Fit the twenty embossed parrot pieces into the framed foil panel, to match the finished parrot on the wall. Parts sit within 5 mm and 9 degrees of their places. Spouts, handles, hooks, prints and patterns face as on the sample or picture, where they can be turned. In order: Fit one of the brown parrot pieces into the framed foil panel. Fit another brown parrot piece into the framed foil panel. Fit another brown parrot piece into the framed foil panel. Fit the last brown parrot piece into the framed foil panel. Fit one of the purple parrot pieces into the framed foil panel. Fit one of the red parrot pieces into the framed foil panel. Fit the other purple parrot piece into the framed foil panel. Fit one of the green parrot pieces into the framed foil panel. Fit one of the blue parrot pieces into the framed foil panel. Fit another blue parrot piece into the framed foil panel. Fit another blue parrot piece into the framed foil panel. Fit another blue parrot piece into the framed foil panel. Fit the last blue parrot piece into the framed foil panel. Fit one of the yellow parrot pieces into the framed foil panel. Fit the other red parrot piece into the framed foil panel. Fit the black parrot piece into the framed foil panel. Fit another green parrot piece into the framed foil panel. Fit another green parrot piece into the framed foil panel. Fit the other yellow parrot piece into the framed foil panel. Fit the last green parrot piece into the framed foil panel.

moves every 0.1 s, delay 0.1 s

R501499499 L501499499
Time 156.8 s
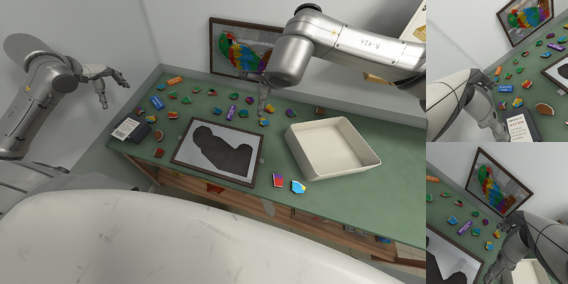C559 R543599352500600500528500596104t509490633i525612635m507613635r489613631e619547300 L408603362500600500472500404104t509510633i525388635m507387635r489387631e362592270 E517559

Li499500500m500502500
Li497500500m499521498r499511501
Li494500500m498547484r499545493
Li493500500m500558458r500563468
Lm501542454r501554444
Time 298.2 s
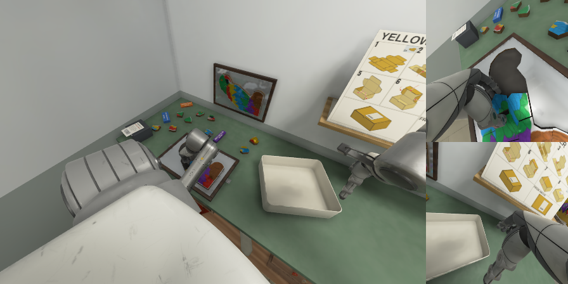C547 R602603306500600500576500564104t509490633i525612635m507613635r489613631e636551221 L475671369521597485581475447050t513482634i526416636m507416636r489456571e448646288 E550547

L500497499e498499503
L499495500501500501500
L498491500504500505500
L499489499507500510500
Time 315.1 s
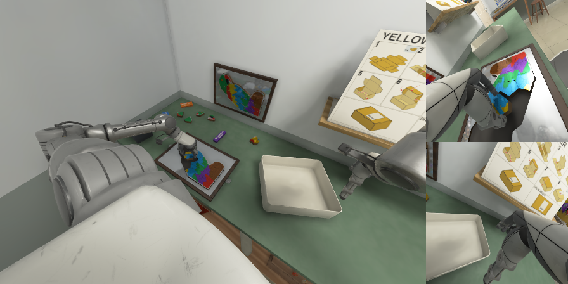C547 R602603306500600500576500564104t509490633i525612635m507613635r489613631e637551220 L468667379500600500402500518031t513483634i516421636m507452570r489455562e389585326 E550547

hold
L500501499
L501505498500499500500
L501508498
L501511499500499500500
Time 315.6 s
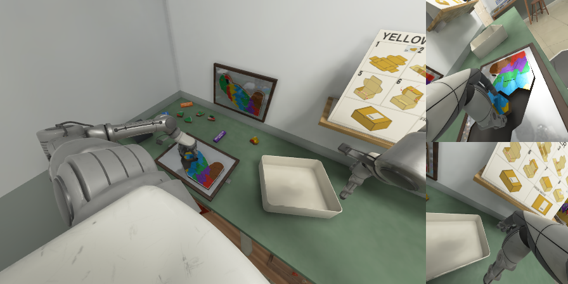C547 R602603306500600500576500564104t509490633i525612635m507613635r489613631e637551220 L468668379500600500401500517031t513483634i516421636m507452570r489455562e390586326 E550547

L500510499t500496500i500504500
L500507499t500499500i500501500
L500504499t500501500i500499500
Lt500501500
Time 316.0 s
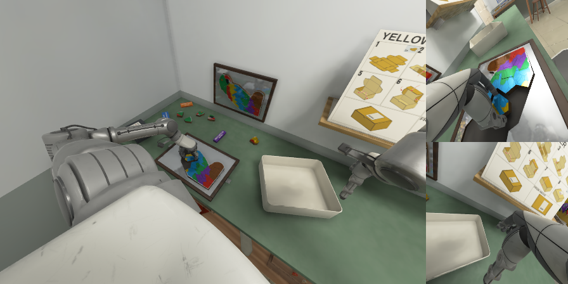C547 R602603306500600500576500564104t509490633i525612635m507613635r489613631e637551220 L469672379500600500401500516031t513483634i516420636m507452570r489455562e391588326 E550547

L499499498500500498500t500501500i500499500
L499497499500500496500t500501500i500499500
L498496499499500493500t499505500i500495500
L497495499497500489500t499504500i500493500m500501505r500501504
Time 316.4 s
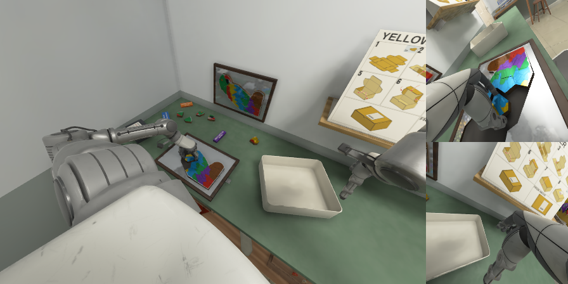C547 R602603306500600500576500564104t509490633i525612635m507613635r489613631e637551220 L468673379502600500401503516034t513485634i516419636m507452570r489455562e391589325 E550547

L497496499497500487500t500502500i500495500m500500506r500501506
L499495499498500488500t500499500m500500507r500501506
L502496498498500492500t500498500m500500506r500501505
L506498498m500501504
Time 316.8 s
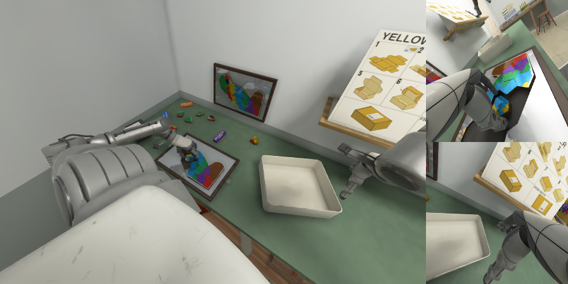C547 R602603306500600500576500564104t509490633i525612635m507613635r489613631e637551220 L468671379519598496403519516039t512488634i516413636m507452576r489456567e391594320 E550547

L509499498500500499500r500500502
L510499497t500499500r500500501
L508499497r500500501
L506498497
